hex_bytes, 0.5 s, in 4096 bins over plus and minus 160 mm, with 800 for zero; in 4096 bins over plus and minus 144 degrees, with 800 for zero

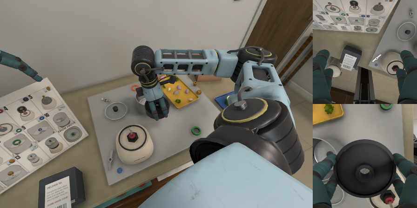R 4 474 381, 19 98 5, 27 0 -96, 87, tips 19 -52 132, 19 52 132, -19 52 132, -19 -52 132. L -382 272 282, 0 100 0, 69 0 73, 112, tips 19 66 131, 19 -66 131, -19 -66 131, -19 66 131. Base. Head -46 50. Camera 652, 0 77 63, 100 0 0

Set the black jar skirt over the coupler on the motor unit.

3B0AB07198017F98035A8800800800800800800800800800800800800800800800800800800000800800800800800800800800800800800800800800800800800
